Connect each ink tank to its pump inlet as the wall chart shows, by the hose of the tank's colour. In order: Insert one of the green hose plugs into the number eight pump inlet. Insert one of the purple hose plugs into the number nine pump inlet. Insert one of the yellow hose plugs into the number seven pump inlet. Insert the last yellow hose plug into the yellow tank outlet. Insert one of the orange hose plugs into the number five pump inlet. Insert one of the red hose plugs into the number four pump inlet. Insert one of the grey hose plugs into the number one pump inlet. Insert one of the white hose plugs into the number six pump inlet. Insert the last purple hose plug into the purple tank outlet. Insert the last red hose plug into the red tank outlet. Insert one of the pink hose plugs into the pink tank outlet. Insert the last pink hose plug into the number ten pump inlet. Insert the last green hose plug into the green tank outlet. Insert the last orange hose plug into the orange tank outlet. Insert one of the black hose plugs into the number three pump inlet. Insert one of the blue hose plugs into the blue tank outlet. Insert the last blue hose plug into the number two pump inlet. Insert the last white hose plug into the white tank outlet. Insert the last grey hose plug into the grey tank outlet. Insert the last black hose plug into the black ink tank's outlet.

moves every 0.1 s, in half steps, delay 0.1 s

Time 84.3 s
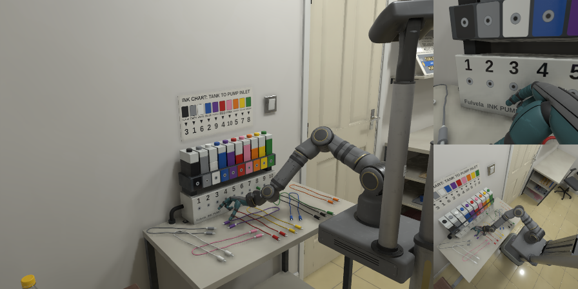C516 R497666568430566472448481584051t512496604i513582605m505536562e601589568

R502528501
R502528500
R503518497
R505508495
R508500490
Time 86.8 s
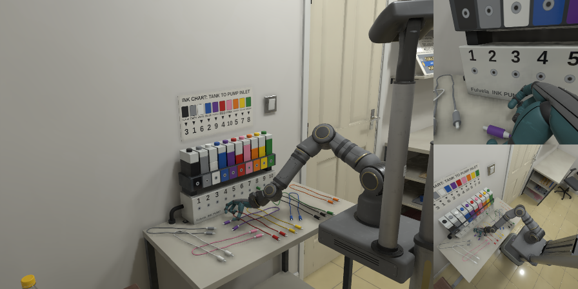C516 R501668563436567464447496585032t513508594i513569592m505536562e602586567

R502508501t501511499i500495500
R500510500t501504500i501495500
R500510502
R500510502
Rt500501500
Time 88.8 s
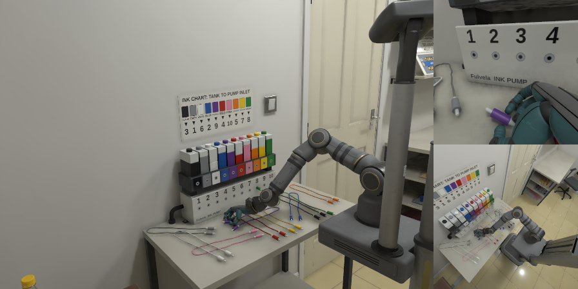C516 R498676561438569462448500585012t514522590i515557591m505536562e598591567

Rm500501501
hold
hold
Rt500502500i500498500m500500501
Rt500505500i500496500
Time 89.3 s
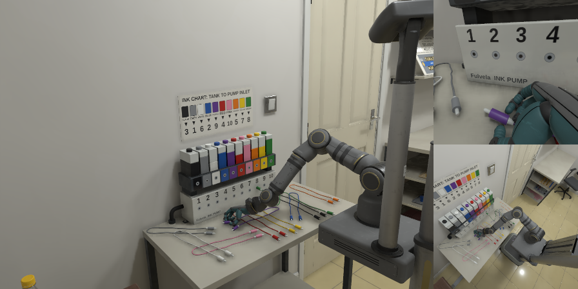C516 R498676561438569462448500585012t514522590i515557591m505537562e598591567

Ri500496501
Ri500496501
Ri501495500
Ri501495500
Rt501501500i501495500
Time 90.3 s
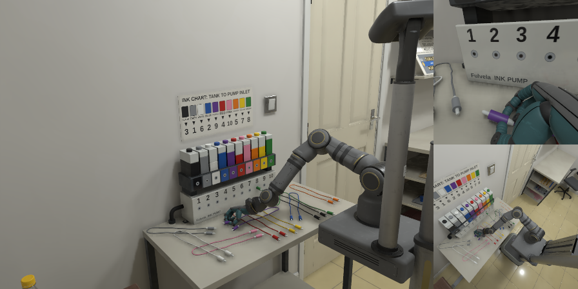C516 R498677561438569462448500585002t514528590i516548591m505537561e598591567

hold
Rm500500497
hold
hold
R500472502t502516492i503486491m500500498
R502444501t503521488i504482487m500500498
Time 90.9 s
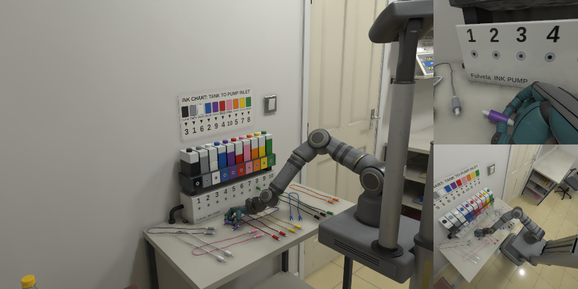C516 R498677561438569462448500585002t514528590i516547591m505537556e598591567

R502406501t503521487i504481486m500500498
R504386501t504521487m500501498
R505370503500504500500
R512366507500508500500
R526372514501518498500m500500499
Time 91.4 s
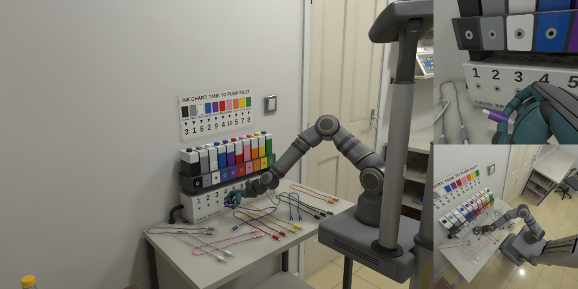C516 R499654562438569463449500586002t514529590i516547591m505538553e602575560

R544390526501532498500
R564428540501548496500
R581472552501560496500
R593510559500564494500e516476455
R598532562502566493500
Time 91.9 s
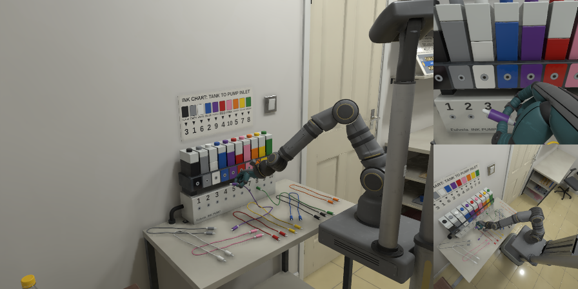C516 R511636570431570484478501598001t514529590i516547591m505538553e610556540

R598544562500564492500
R596548563500564492500
R596548563500562492500
R597548565500562492500
R594548563498564492500
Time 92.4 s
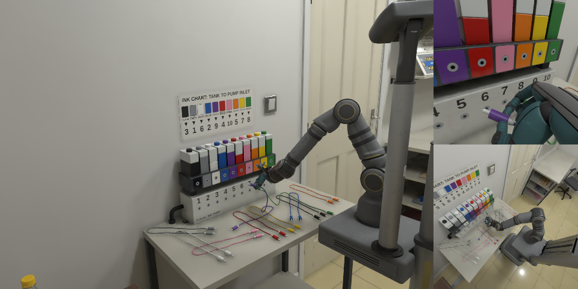C516 R532645585434573517526501596001t514529590i516547591m505538553e610555538

R592548564498566492500
R587548567499566494500
R580546573499564494500
R557544579497558495500
R533538582497548495500
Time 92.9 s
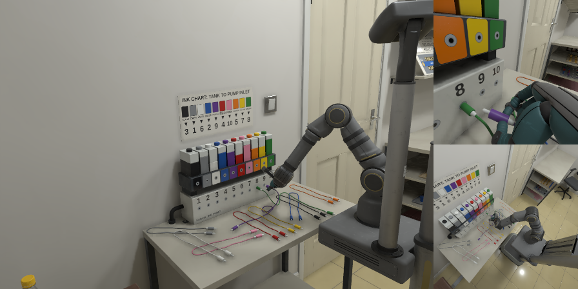C516 R552656600453576545569500572001t514529590i516547591m505538553e606560544

R506528575497530497500
R493520562500516498500
R488510536500506500500
hold
hold
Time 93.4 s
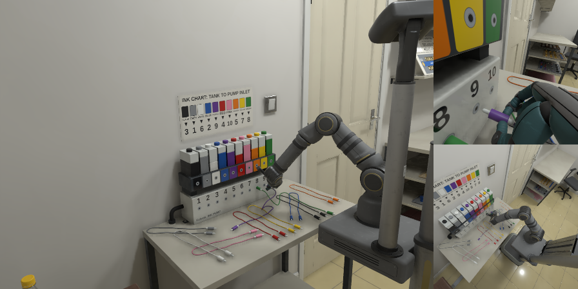C516 R553661614464578551582500558001t514529590i516547591m505538553e600570552

hold
hold
hold
hold
R497500505493506496500
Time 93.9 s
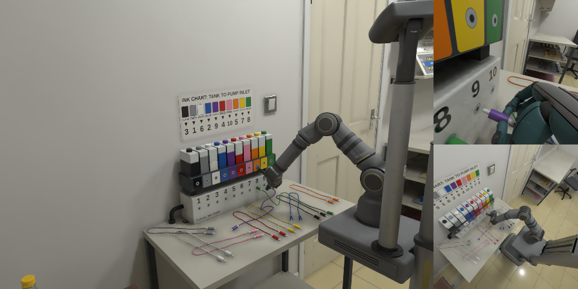C516 R553661614464578551582500558001t514529590i516547591m505538553e600570552

R494502510485510491500
R493502512485510491500
R494500510
R496498509
R494498510
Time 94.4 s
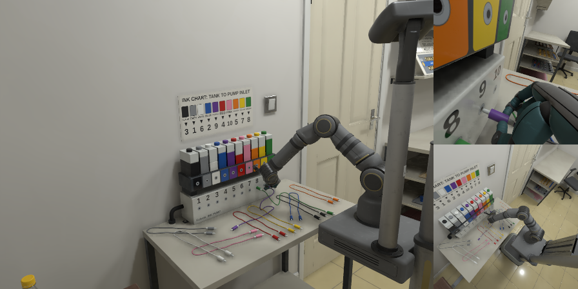C516 R552662616470583547584500554001t514529590i516547591m505538553e599572554

hold
hold
hold
R495498505
R492498508
R486498512
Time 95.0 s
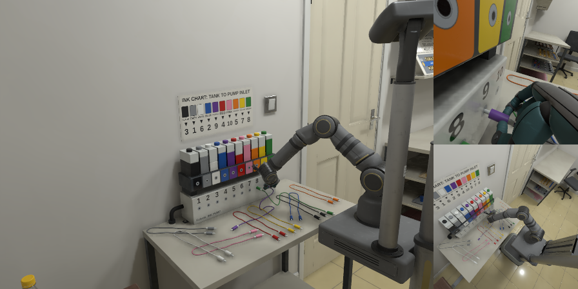C516 R551661617470583547584500554001t514529590i516548591m505538553e599573555

R485500514
R484500516
R482498517
R482498517
R486500512
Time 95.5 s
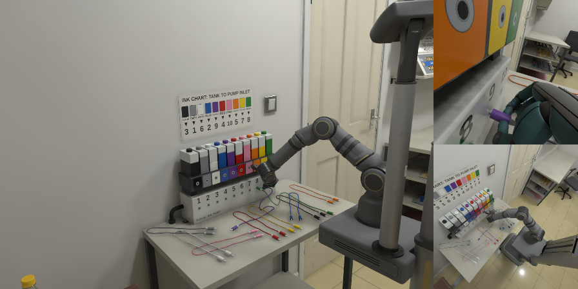C516 R550661618470583548585500553001t514529589i516548591m505538553e598575556

R499500502
R507500496
R506500499
R500500502
R499498504
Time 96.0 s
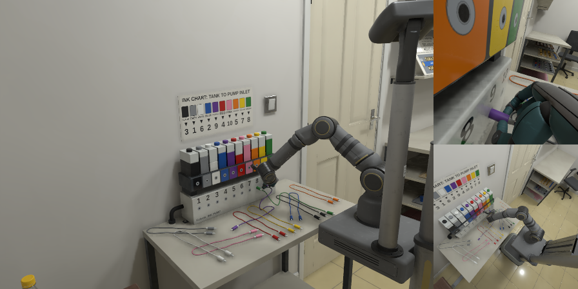C516 R550661618470583547584500554001t515529590i516548591m505538553e598574555

hold
hold
R500500502
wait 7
Rt502520487i504480486
Rt501510495i502489495
Rt500499500i500499500
Ri500501500
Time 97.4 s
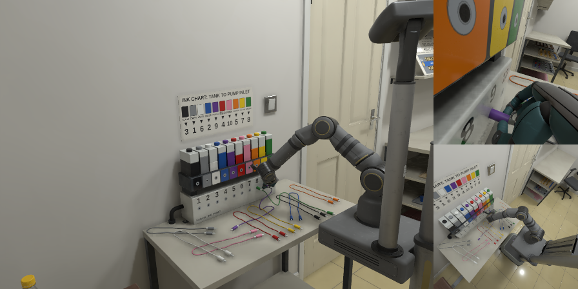C516 R550661618470583547584500554001t514529590i515548592m505538553e598574556

Rt500499500
Rt500499500i500502500
Rt500497500i500503500
Rt500494500i499507499m500499504
Rm500498506
Rt500498501i499503500m500498506
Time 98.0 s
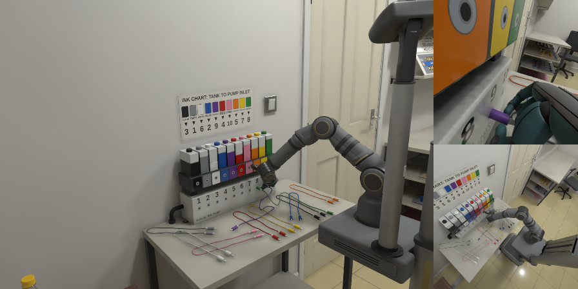C516 R550661619470583547584500554010t514523590i515554591m505537554e598574556

Rm500500505
Rm500501504
Rt500501500
R507484494
R515460484m500501503
R523444468499486496500m500500502
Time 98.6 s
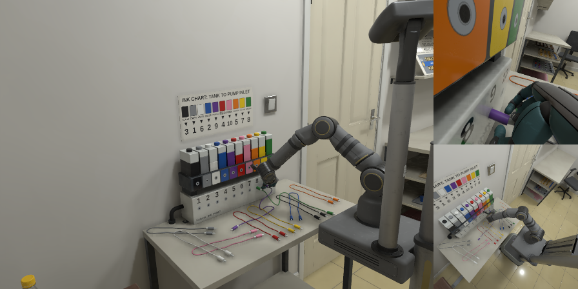C516 R550661618470583547584500554011t514523591i514556592m505536561e598574555

R526444454496462493500m500500501
R526462446493436487500
R523480445490422486500m500500499
R519494444488414484500
R517500442488412484500
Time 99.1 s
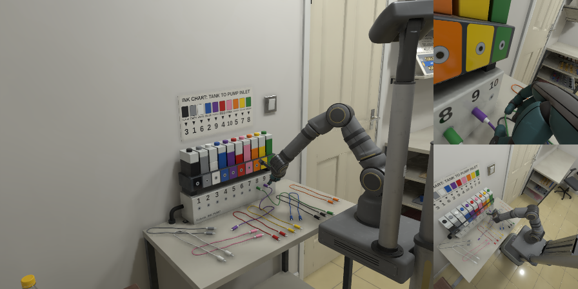C516 R555651608462586534563497578011t514523590i514556592m506537563e610559546

R516502440486410485500
R516504438486410485500
R515502436486410485500
R515502436488410486500
R515502435488410486500
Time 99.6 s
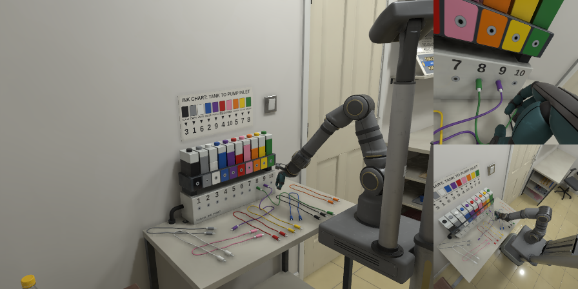C516 R558652593462592497498502600011t514523590i514556592m506537562e621551536

R515504435488412486500
R513504435484412487500e531500515
R511506437483410490500e521506526
R510508440478410495500
R508508440473412499500
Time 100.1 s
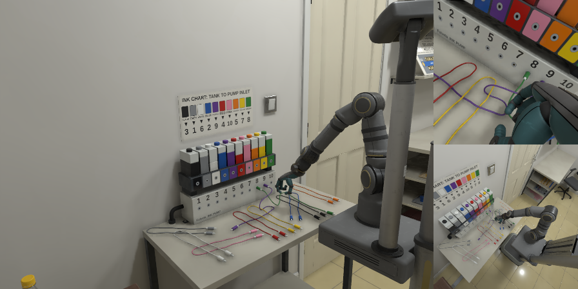C516 R562653578482594471441513579011t514523590i514556592m506537562e628550536

R507510445468416504500
R508514449463418507500
R508518451460418512500
R506520451460416514500
R506524451463416516500
